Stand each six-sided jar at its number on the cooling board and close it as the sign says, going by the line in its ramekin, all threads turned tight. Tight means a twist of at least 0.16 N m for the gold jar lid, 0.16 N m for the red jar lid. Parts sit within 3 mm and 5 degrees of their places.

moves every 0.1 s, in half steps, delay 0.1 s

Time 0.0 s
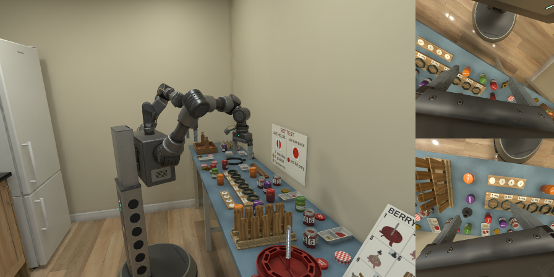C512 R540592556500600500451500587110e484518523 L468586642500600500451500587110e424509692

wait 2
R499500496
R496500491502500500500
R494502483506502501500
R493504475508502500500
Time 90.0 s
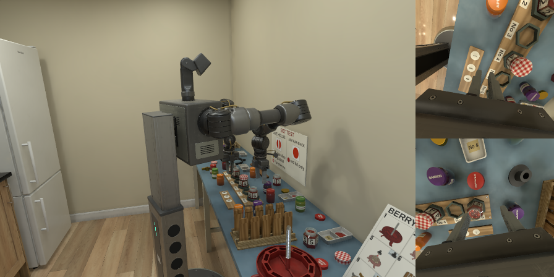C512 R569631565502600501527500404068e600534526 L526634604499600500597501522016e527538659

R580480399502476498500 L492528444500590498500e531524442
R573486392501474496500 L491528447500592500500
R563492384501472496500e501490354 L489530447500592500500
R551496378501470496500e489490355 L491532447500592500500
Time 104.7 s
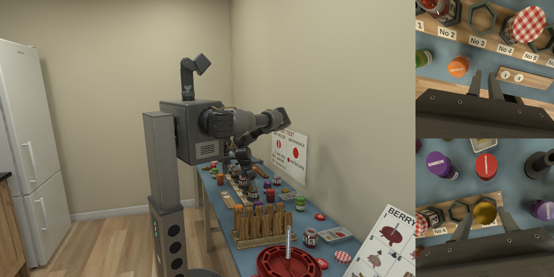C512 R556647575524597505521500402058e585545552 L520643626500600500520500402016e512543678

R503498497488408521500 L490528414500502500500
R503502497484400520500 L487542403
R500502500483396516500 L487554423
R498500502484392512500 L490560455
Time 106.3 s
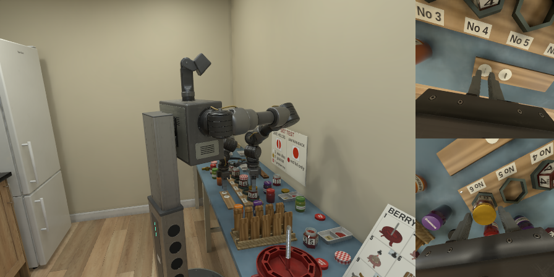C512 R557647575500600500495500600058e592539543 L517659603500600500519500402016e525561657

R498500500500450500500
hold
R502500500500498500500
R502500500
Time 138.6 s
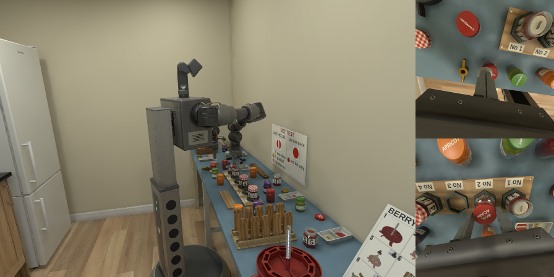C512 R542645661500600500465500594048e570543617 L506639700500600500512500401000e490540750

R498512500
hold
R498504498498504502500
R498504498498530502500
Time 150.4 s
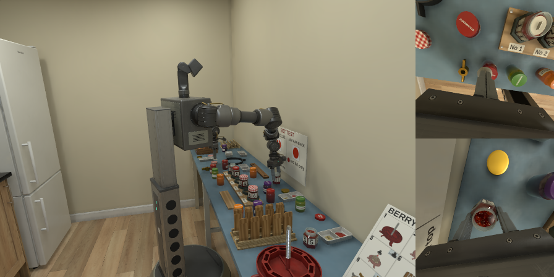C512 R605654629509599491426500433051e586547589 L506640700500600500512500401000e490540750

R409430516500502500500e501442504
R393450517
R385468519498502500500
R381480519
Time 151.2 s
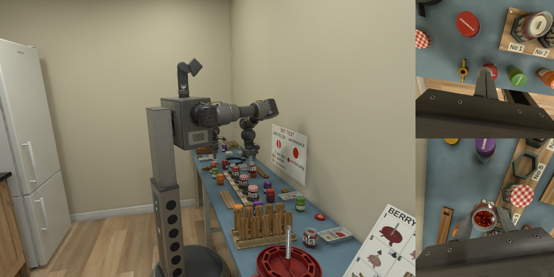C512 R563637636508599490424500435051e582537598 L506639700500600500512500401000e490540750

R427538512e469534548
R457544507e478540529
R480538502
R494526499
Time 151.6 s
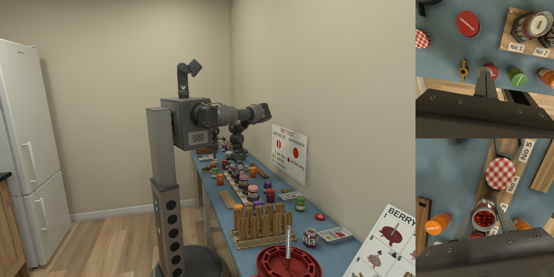C512 R546646639508599490423500436051e575547609 L506639700500600500512500401000e490540750

R498514498
hold
hold
hold
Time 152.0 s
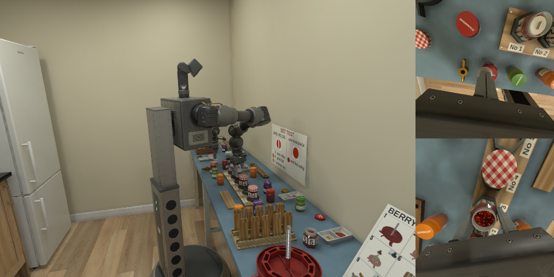C512 R546649639508599490423500436051e575548609 L506639700500600500512500401000e490540750

R498510502
R498524502
R498528502
R498522500
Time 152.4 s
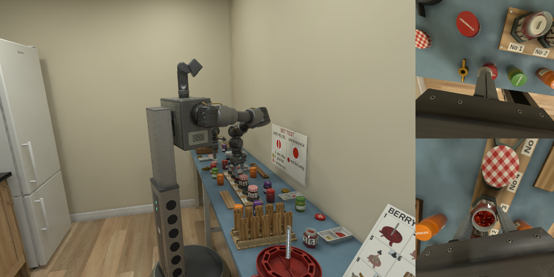C512 R546652639508599490423500436051e575550609 L506639700500600500512500401000e490540750

R498510500
hold
hold
hold
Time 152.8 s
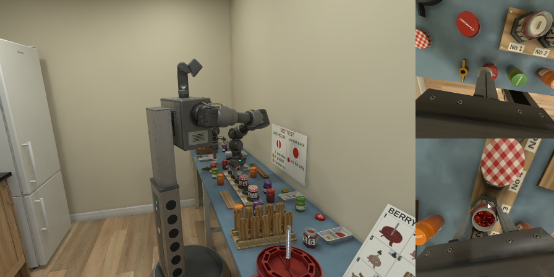C512 R546655640508599490423500436051e574553610 L506639700500600500512500401000e490540750

R500502498500500500517
hold
hold
hold
hold
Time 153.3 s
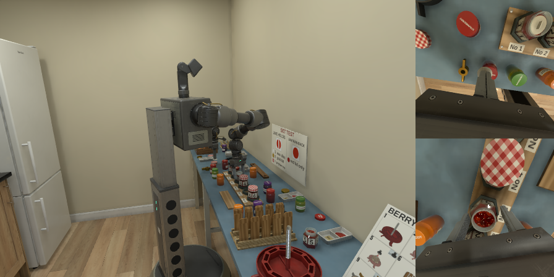C512 R546655640508599490423500436068e574553609 L506639700500600500512500401000e490540750

hold
R500484500 L508498488
R500460500 L520494469
R507432496 L537490443
R520408489 L554488419
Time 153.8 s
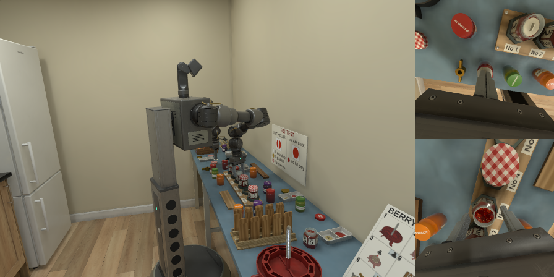C512 R545649640508599490423500436068e575550609 L509639696500600500512500401000e494540748

R547412473500496500500e526394468 L563486404
R577444457500494500500e533408446 L564486400
R597476446500494500500e542460419 L564486400
R604502443500492500500e547500404 L566490400e569490403
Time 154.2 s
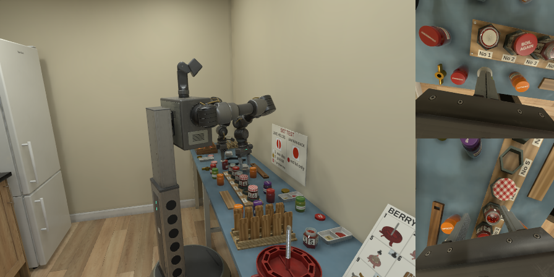C512 R558634633509599491425500434068e580532602 L522636676500600500512500401000e511539731

R606514440500492500500 L567492402
R606518440500492500500 L567496402
R604522443500492500500 L561502405
R605520445500492500500 L556508410
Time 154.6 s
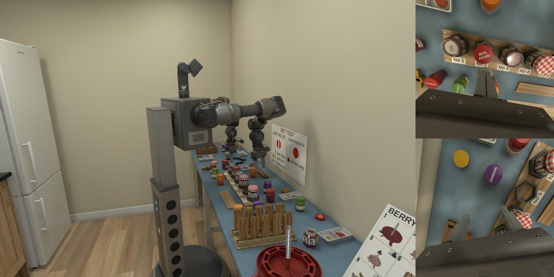C512 R580637620509599491429500429068e589533582 L536635654500600500512500401000e525538710

R603522445500492500500 L548518426
R605530445500492498500 L537530445
R593544449500494498500 L522534469
R579558456500494498500e502556463 L510530488
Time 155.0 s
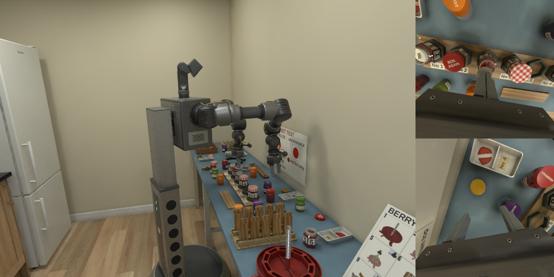C512 R602643608509599491433500425068e592536568 L545639640500600500512500401000e530542693

R555566470e499568476 L502520500
R529566483e496568489
R511556496500498500500e494556499 L498502500
R504538499e495534503
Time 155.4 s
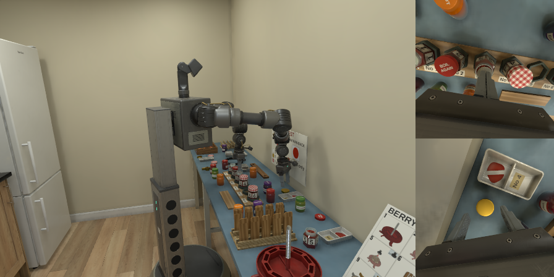C512 R612657602509599491435499424068e592549563 L546643639500600500512500401000e531546690

R500522502
R498510500
hold
hold
R496514501 L498512500
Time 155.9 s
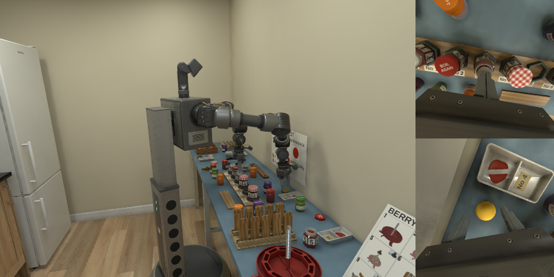C512 R613661602510599491435500424068e591553564 L546643639500600500512500401000e531545690

R496528499 L496522501
R496530499 L496522501
R498520500 L500516500
L500510500
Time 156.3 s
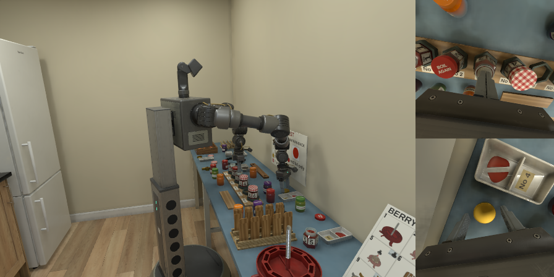C512 R612666602510599491435500424068e590557564 L545646639500600500512500401000e530548690

R500502500
R500500500
hold
R500500500500500500468 L500500500500500500510
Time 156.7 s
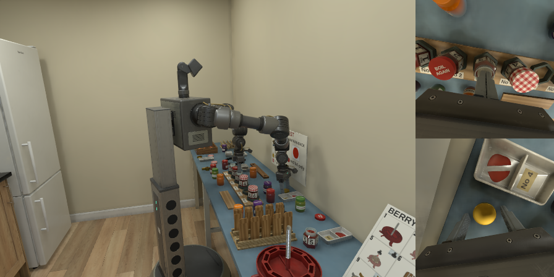C512 R612667602510599491435500424068e590558565 L545648639500600500512500401000e530549690

L500500500500500500508
hold
hold
hold
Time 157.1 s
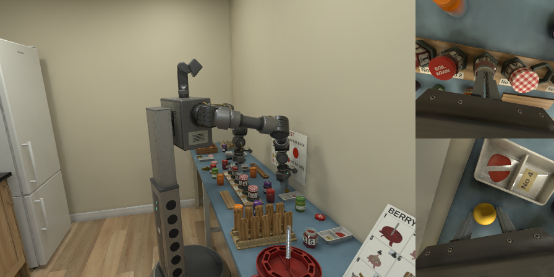C512 R612667602510599491435500424048e590558565 L545648639500600500512500401006e530549690

hold
L500496500
L500484500
L500474500
L498474500
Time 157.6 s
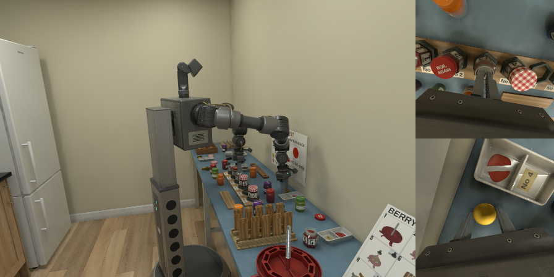C512 R612667602510599491435500424048e590558565 L546646639500600500512500401006e530548690

L498480500
L500490500
L500496500
hold
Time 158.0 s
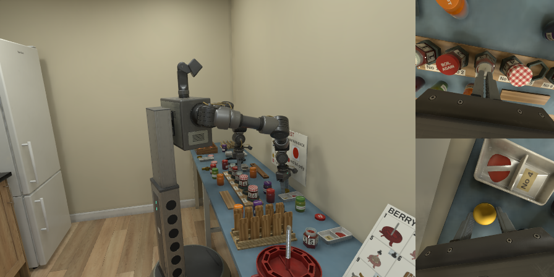C512 R612667602510599491435500424048e590558565 L545642639500600500512500401006e530545691

hold
R496470501500496500500 L490480519500500500540e496478521
R491438504500490500500 L481462543500498500540e490462547
R472414510500466500500 L465462577500498500540e480464576
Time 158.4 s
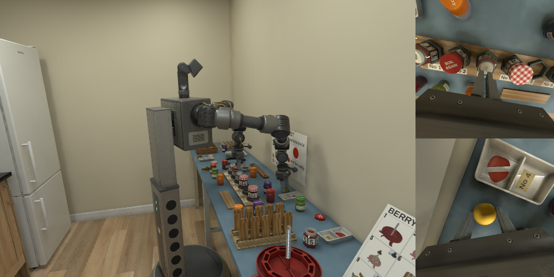C512 R612663602510599492437500422048e590556564 L544639642500600500512500401006e530544692

R451410519500440500500 L451476605500498500540
R438424524500422500500 L444488620500496500540
R434444527500414500500 L443496623500496500528
R434462527500410500500e503460503 L444502620500496502500
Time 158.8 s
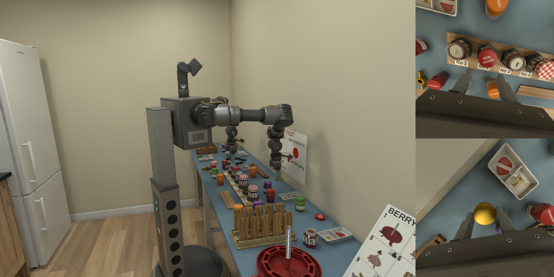C512 R601646606513599497478500403048e592542560 L534635664500600500514500401062e523538713

R436472526500410502500e500466510 L444506620500496502500
R438480526500410502500e499474515 L444508620500496500500
R438482528500410500500e499480513 L444510620500496500500
R438486528500410500500e499492513 L444512619500496500500
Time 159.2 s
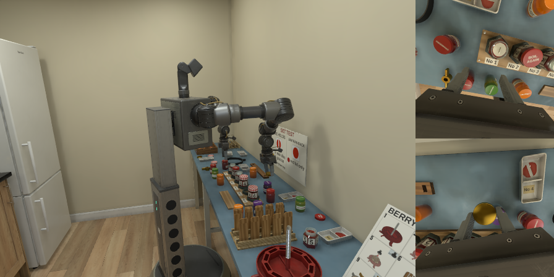C512 R588640612512599506543500410048e592534561 L523636690500600500517500401069e506537737

R440488527500410500500e500508508 L444512620500496500500e393496580
R443490529500410502500e500510508 L444512620
R447490528500410502500e498502521 L446512620502496500500
R449492527500410500500e497494525 L446512618
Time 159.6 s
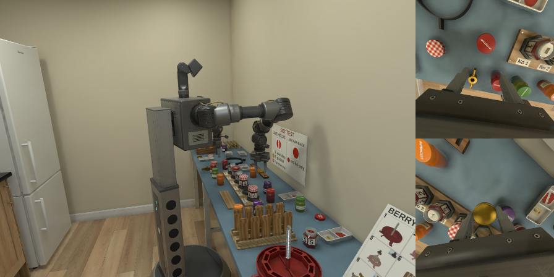C512 R576638618506599512590500456048e592534563 L511639715500600500519499402069e483536755

R449490527500410500500e495490534 L446512618500496500500e380510542
R451492527500410500500e493492536 L444512620500496502500e378520530
R453492527500410500500e493488536 L444512620500496502500e392516519
R455494526500412502500e491488543 L446512618500496500500e408504512
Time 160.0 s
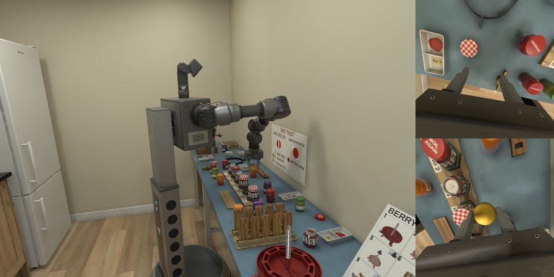C512 R565636624498599513598499521048e591532570 L499641741500600500522500403069e457539764

R458496525500410502500 L446514620502496500500e424502506
R460498525500410500500 L446516620502496500500
R463498526500410500500 L446518618
R465500526500410500500 L446522618500496500500
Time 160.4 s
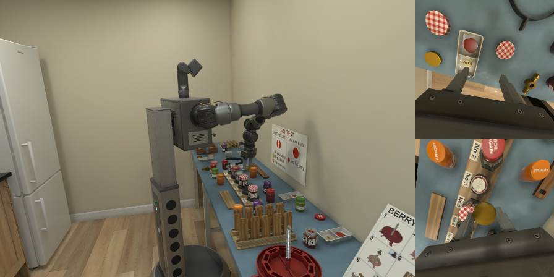C512 R556635630490599508564500577048e589530580 L488645767500600500525500403069e440540766

R467502526500412500500 L447526616502496500500
R471506527500412500500e475488563 L448530611502496500500
R473510526500410500500e466490571 L453536602
R477520525500418500500 L464544581502498500500
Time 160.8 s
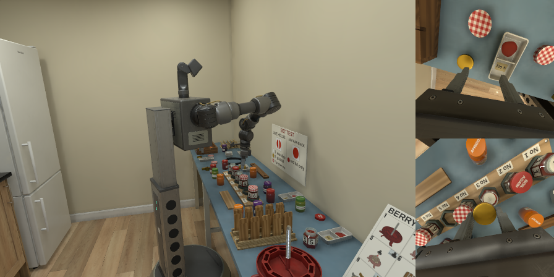C512 R549636636487599501504500600048e584528593 L477650791500600499528499404069e435543766

R482530520500430500500 L475550556
R488530513500458500500 L489542527
R497528503500482500500 L498532509
R500516498 L502516498
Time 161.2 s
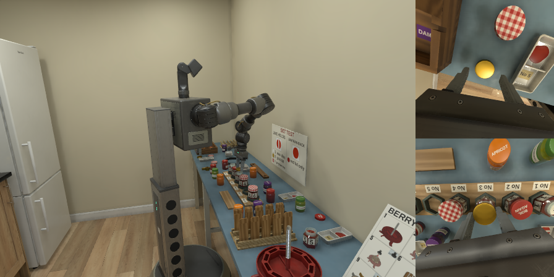C512 R546642640488599495462500593048e579530604 L472660802500600500529500404069e440549765

hold
hold
R500500500
hold
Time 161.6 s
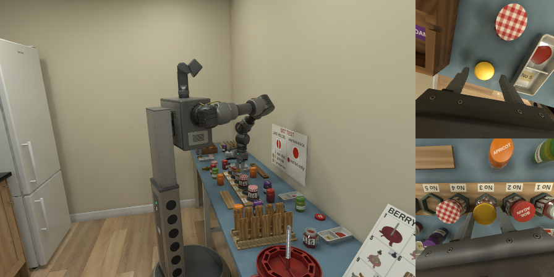C512 R546643639488599495462500592048e578532605 L472661801500600500528500404069e441551765

hold
hold
hold
hold
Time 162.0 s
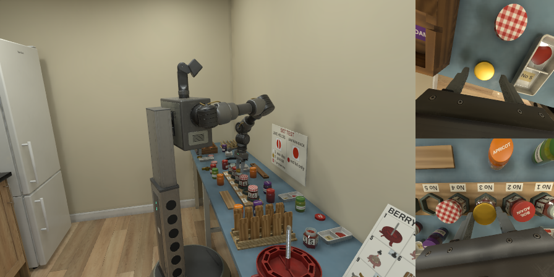C512 R546643639488599495462500592048e578532605 L472661801500600500529500404069e441551765

L502498500
hold
hold
hold
R498508500 L498516500
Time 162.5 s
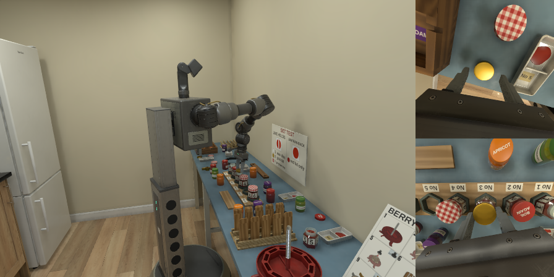C512 R546643639488599495462500592048e578532605 L472661801500600500529500404069e441551765

R498516502 L498530500
R498516502 L500530500
R500512502 L500520502
R500508500 L500510500
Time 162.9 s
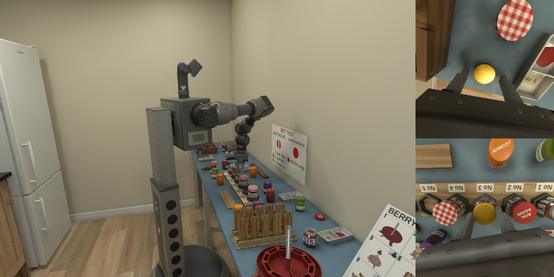C512 R545646640488599495462500592048e578534605 L472666802500600500528500404069e444555764

R500504500502504500500
R500504500500530500500
R500506500500560500500
R500506500500584500500
